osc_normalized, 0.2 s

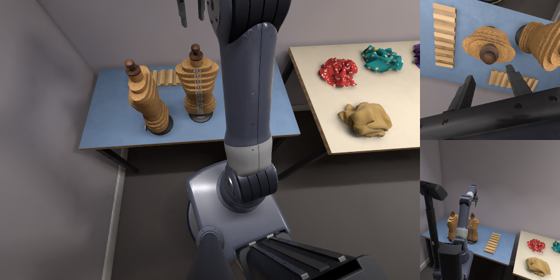R 579 -9 537, 0 1 -100, -26 97 1, 55. Base. Camera -1 134 876, 40 -14 -91, -33 -94 0

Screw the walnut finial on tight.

done
